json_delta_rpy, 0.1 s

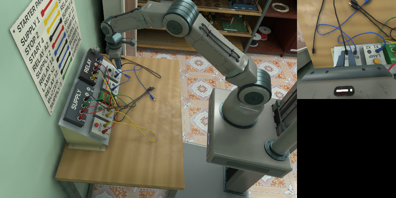R 642 -168 911, -10 -2 -99, -14 99 0, 10. Base. Camera 366 653 1692, 9 -63 -77, -98 -20 6

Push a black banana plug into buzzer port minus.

{"arm": {"position": {"x": -0.5, "y": -0.4, "z": -2.6}, "grip": 0.00}}
